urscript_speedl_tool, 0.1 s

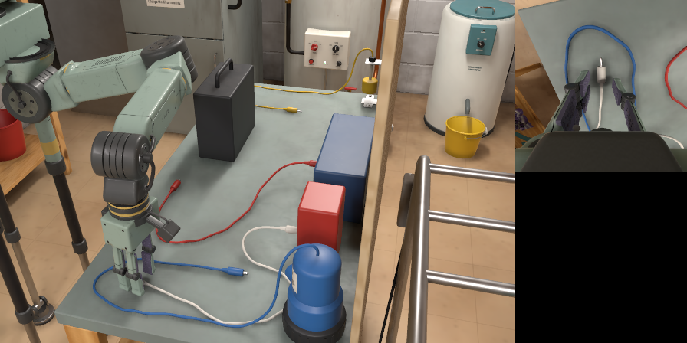R -218 667 672, -4 100 2, 43 0 90, 38. Base. Camera 694, -1 56 83, 100 2 0

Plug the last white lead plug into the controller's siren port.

speedl(in_tool([0.000, -0.002, 0.018, 0.00, 0.00, 0.00]), a=5)
rq_move(174)
set_base([0.000, 0.000, 0.00])
